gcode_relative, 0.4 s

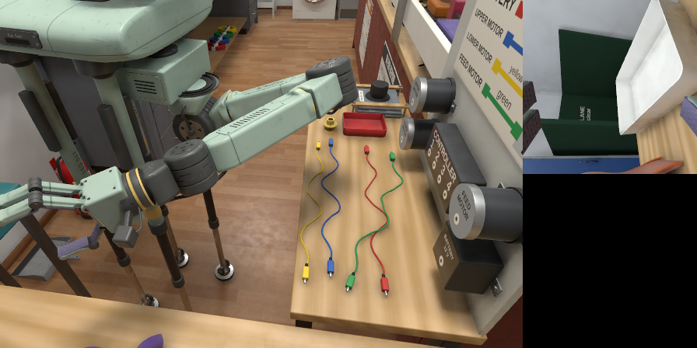R 231 -481 233, -71 -69 -16, 0 22 -97, 120. Base. Camera 658 -647 598, -29 70 -65, 94 35 -4

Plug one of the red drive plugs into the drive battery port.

G91 G1 X62.7 Y-41.2 Z-19.1 A32.9 B27.3 C37.6 S120.0
